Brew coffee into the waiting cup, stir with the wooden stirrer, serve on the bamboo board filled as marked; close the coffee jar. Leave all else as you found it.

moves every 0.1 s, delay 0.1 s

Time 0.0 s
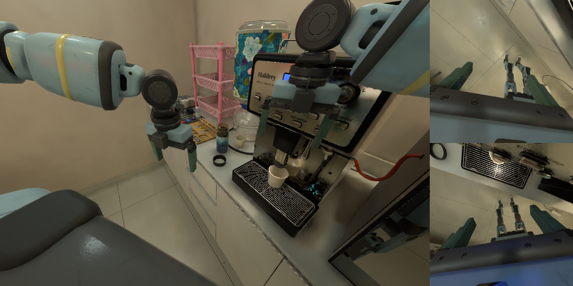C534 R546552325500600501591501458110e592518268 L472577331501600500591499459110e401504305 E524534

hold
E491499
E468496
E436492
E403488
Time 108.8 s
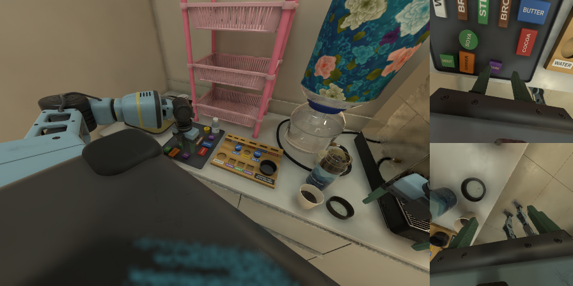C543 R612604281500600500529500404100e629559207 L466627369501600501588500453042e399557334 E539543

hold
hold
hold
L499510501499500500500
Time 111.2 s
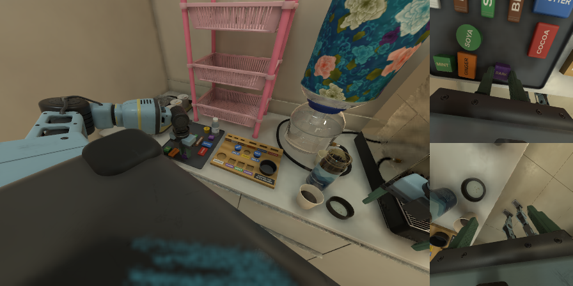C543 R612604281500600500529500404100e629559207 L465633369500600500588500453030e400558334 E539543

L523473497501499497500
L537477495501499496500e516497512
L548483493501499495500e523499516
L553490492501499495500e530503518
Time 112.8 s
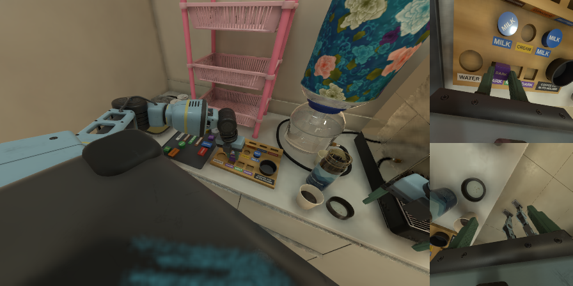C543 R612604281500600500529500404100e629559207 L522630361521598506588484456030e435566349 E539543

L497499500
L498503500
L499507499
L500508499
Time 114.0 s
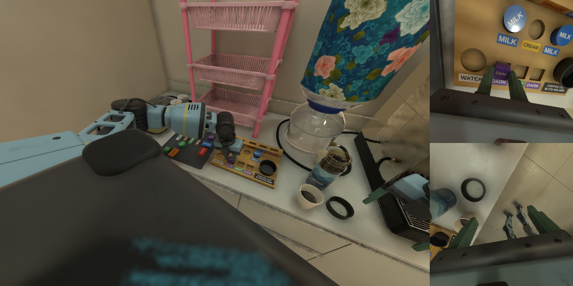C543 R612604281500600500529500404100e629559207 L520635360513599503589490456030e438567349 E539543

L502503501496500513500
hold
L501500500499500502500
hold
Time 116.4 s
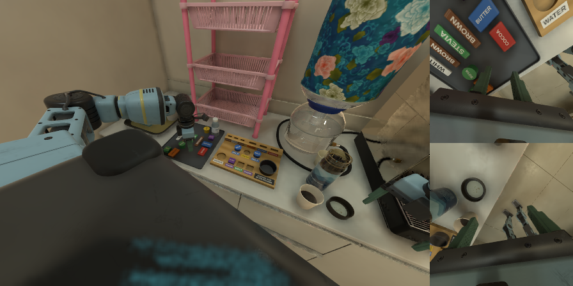C543 R612604281500600500529500404100e629559207 L466625374500600500512500401040e400556334 E539543

L449503511499528500500
L451504511499527500500
L462503510500522500500
L475502506500515500500
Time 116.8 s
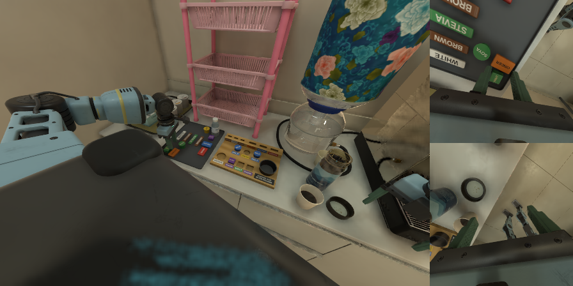C543 R612604281500600500529500404100e629559207 L444626379501600500471500404040e391554326 E539543

L488501503500508501500
hold
L500500500
hold
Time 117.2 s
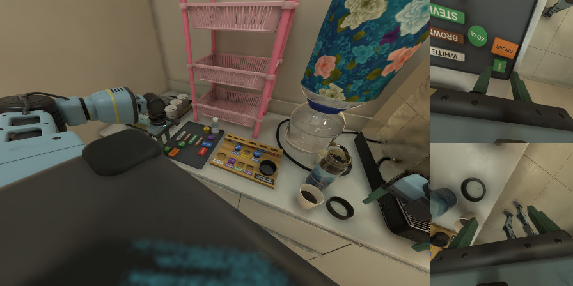C543 R612604281500600500529500404100e629559207 L440626380500600500461500408040e389553325 E539543

L500502500
L500511502
L499520503
L499523502
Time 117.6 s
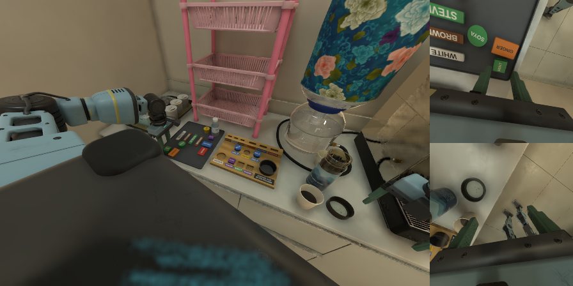C543 R612604281500600500529500404100e629559207 L440630381500600500461500408040e391554326 E539543

L500520501501499499500
L500512500
L500504500500500500497
hold
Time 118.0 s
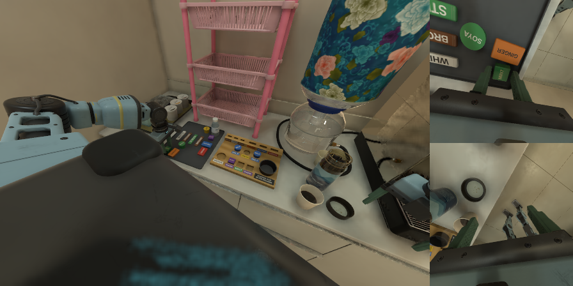C543 R612604281500600500529500404100e629559207 L439637381501600501462501408040e391555327 E539543

L500500500500500500497
hold
L500500500500500500497
hold
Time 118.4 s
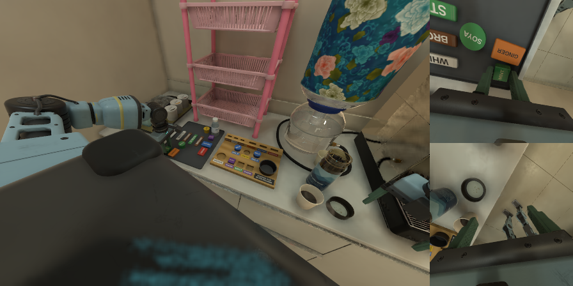C543 R612604281500600500529500404100e629559207 L439637381500600500462501408031e391555327 E539543

L500500500500500500497
hold
L500498500
L500490500
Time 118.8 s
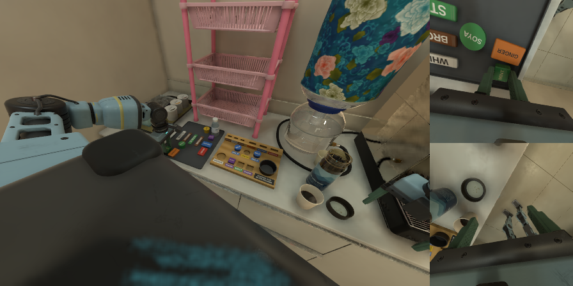C543 R612604281500600500529500404100e629559207 L439637381500600500462500408030e391555327 E539543

L503481500
L516477496500500499500
L532477492501500498500
L547483488501501497500
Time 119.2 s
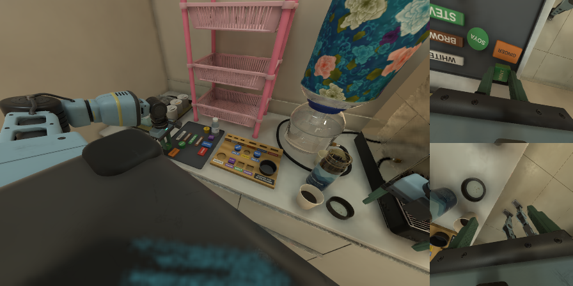C543 R612604281500600500529500404100e629559207 L444628380502600501462501408030e392554327 E539543

L557490485501501496500
L561493484502501496500e524503520
L562494483502501496500
L562494483502501496500
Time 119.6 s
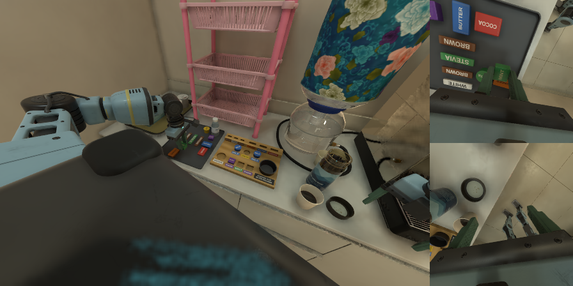C543 R612604281500600500529500404100e629559207 L473623372508600503460506408030e402556336 E539543

L561497483501501496500
L562498484501501495500
L562499483501501495500e541505519
L561499483502502496500e544504517
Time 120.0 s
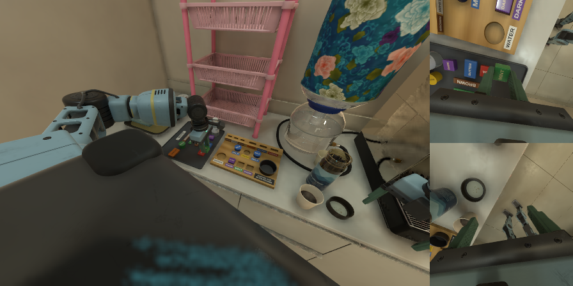C543 R612604281500600500529500404100e629559207 L497622365513599505460510409030e419559345 E539543

L561500484502502496500e546506515
L561502484501501495500e548508512
L556506485501501495500e545508508
L538514490
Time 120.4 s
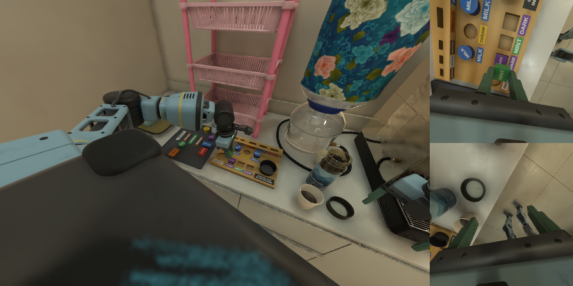C543 R612604281500600500529500404100e629559207 L524623358519598506458514410030e439562350 E539543

L517523494
L504518498
L500506500501500499500
hold
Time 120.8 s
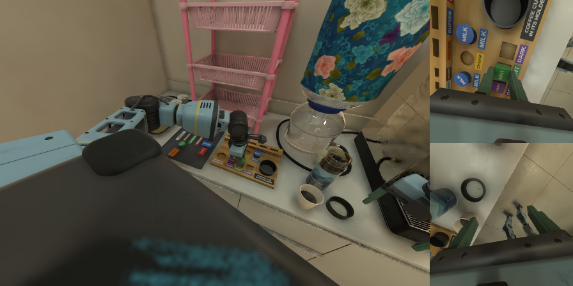C543 R612604281500600500529500404100e629559207 L531630356521597507458516410030e444565350 E539543

hold
L500505500499500500500
L500508500499501501500
L500508500499501501500
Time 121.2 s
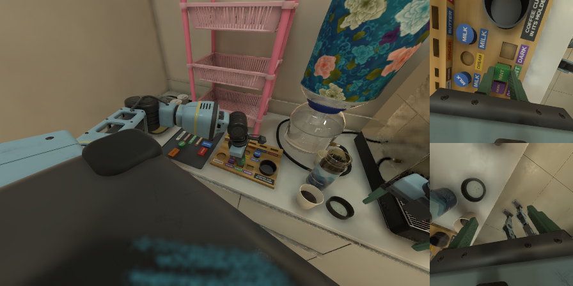C543 R612604281500600500529500404100e629559207 L531632356521598506458515411030e444566350 E539543

L499506499
L496504498
L495502498
L497501499
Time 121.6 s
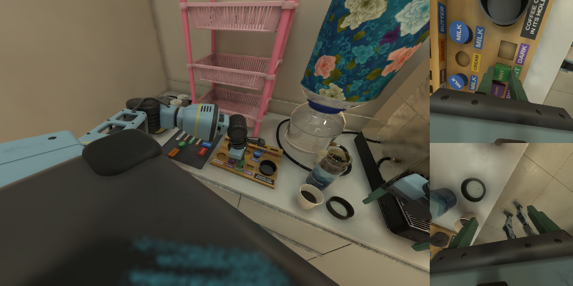C543 R612604281500600500529500404100e629559207 L530634355521598506458514411030e443567349 E539543

L499502500500500501500
L501504501498500506500
L502505501496500511500
L502504501495500513500
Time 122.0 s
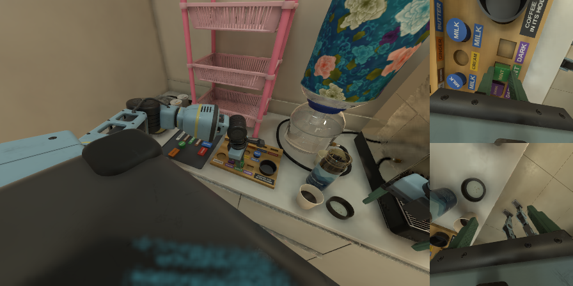C543 R612604281500600500529500404100e629559207 L530635356515599504457510410030e448567350 E539543

L502503501496500512500
L501502500498500507500
hold
hold
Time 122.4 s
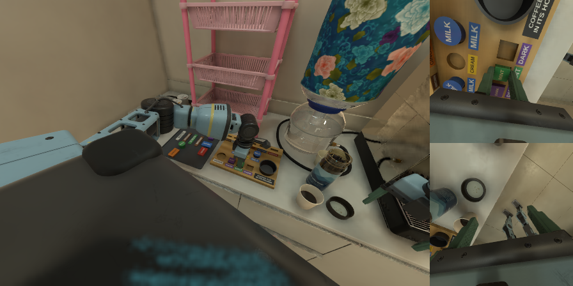C543 R612604281500600500529500404100e629559207 L531636356501600499456500410030e455567349 E538543

L500500500500500500506
hold
hold
L500499500
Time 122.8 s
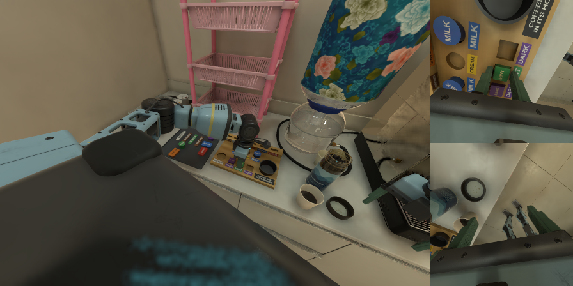C543 R612604281500600500529500404100e629559207 L531636356501600499456499410036e455567349 E539543

L500498500
L500490500
L499481502500499500500
L496475509500494500500
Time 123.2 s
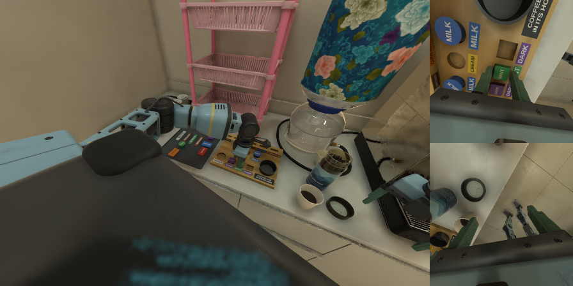C543 R612604281500600500529500404100e629559207 L531632356501600499457500410036e455565350 E539543

L492474516500487501500
L487476527500479501500e490486502
L482481536500472500500e488487502
L480483540500470500500
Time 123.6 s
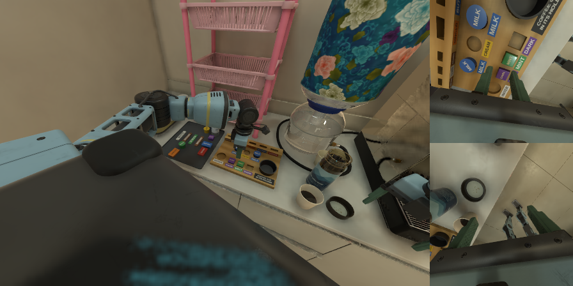C543 R612604281500600500529500404100e629559207 L527622365501600499480499402036e450560351 E539543

L479483541500470500506
L479482545501470501500
L478484546501470501500
L480487540501470500500
